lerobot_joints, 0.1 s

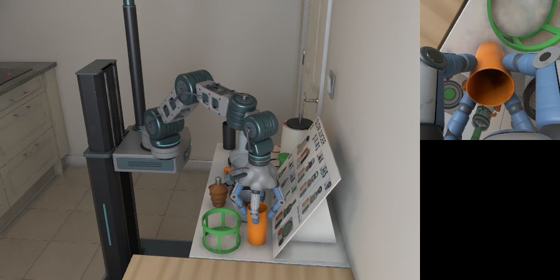R joints 66 -21 42 63 0 75 -128, 467 -501 103, 0 0 -100, 13 99 0, 52, tips 0 -35 157, 36 0 157, 0 36 157, -35 0 157. Torso joints 578. Base. Camera 460 -1446 761, -12 90 -42, 99 12 -2
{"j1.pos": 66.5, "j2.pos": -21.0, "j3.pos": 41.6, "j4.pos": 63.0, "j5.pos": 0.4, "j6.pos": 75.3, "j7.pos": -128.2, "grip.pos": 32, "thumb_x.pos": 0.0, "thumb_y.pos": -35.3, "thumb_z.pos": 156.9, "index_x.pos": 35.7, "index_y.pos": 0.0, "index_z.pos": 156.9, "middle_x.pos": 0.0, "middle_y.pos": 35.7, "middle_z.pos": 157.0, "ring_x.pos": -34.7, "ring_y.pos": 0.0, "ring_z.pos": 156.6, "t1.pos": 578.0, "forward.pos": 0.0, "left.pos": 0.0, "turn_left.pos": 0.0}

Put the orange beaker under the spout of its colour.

{"j1.pos": 65.9, "j2.pos": -20.2, "j3.pos": 40.9, "j4.pos": 61.2, "j5.pos": 0.4, "j6.pos": 77.7, "j7.pos": -128.4, "grip.pos": 23, "thumb_x.pos": 0.0, "thumb_y.pos": -23.4, "thumb_z.pos": 152.7, "index_x.pos": 17.7, "index_y.pos": 0.0, "index_z.pos": 150.5, "middle_x.pos": 0.0, "middle_y.pos": 17.7, "middle_z.pos": 150.5, "ring_x.pos": -17.9, "ring_y.pos": 0.0, "ring_z.pos": 150.4, "t1.pos": 578.1, "forward.pos": 0.1, "left.pos": 0.0, "turn_left.pos": 0.0}
